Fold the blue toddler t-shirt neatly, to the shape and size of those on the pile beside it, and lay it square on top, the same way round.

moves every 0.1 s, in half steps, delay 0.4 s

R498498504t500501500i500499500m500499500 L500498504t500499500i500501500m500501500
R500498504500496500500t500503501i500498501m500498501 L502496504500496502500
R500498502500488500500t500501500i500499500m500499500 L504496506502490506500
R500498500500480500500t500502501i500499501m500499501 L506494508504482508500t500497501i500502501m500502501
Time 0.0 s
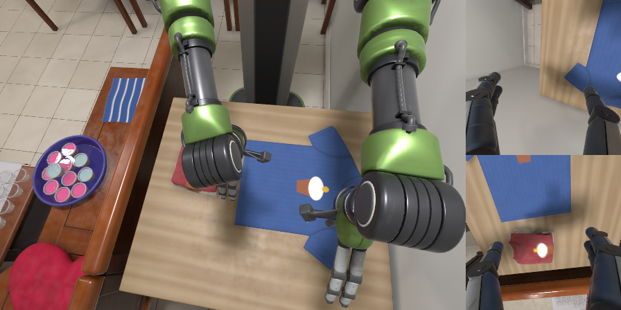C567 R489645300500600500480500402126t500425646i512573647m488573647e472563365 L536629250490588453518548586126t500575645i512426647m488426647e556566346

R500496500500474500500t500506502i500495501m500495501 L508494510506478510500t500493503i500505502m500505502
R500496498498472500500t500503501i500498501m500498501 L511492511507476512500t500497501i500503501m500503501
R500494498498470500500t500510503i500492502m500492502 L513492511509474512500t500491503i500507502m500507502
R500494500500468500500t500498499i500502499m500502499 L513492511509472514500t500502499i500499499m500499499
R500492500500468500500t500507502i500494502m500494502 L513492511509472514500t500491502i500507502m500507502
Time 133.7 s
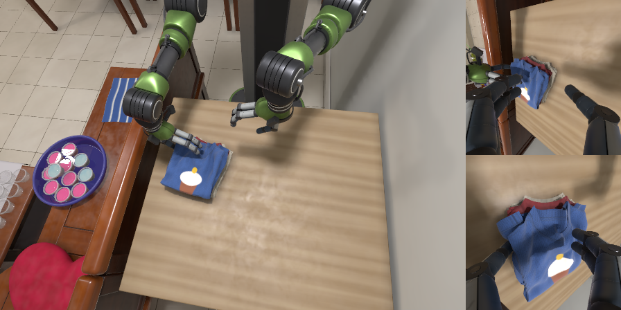C567 R446683331547587485582450473090t500446646i512552647m488552647e457620419 L498658336444582510581557487069t500543646i512457646m488457647e564621402

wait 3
R496498504t500501500
R490498504
R486498507
R482498509
R481498511
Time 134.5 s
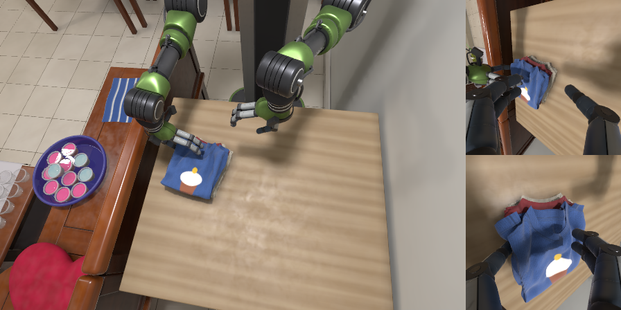C567 R447683331547587485582450473089t500446645i512552647m488552647e457620418 L498658336444582510581557487069t500543646i512457646m488457647e564621402

R481500513
R483502517
R485504521
R489504523
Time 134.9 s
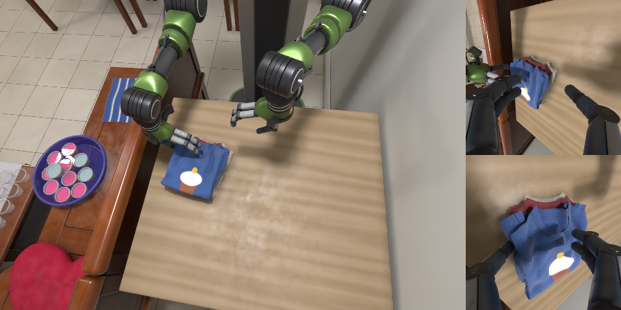C567 R444683332547587485582450473089t500446645i512552647m488552647e457620419 L498658336444582510581557487069t500543646i512457646m488457647e564621402

R495504524
R501504524
R505504526
R509504522
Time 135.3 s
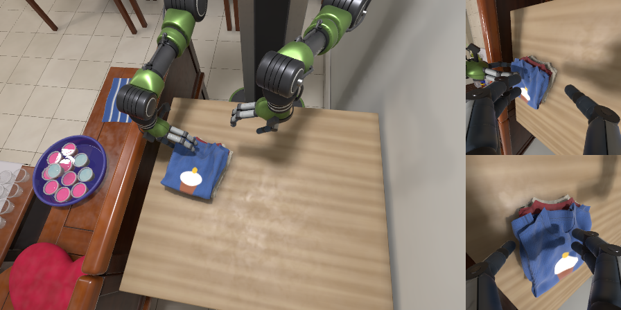C567 R441684335547587485582450473089t500446645i512552647m488552647e457620421 L498658336444582510581557487069t500543646i512457646m488457647e564621402

R509502518
R507500512
hold
hold
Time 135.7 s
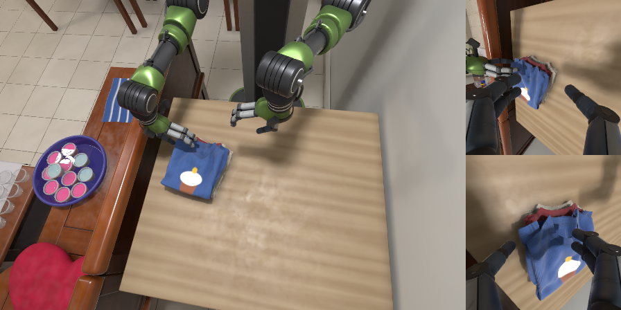C567 R442684339547587485582450473089t500446645i512552647m488552647e458621424 L498658336444582510581557487069t500543646i512457646m488457647e564621402

hold
R508498502
R516498501
R522496499
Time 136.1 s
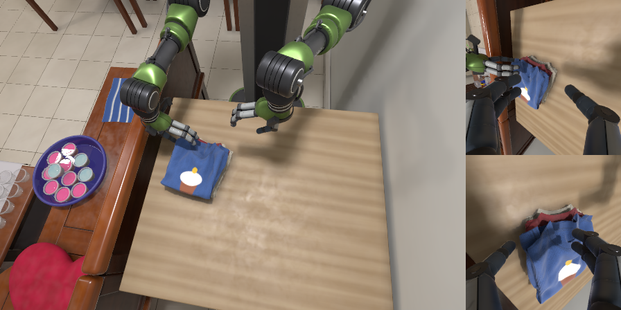C567 R442685340547587485582450473089t500446645i512552647m488552647e459621425 L498658336444582510581557487069t500543646i512457646m488457647e564621402

R522496497
R522492497
R522492497
R522490495
R520490495
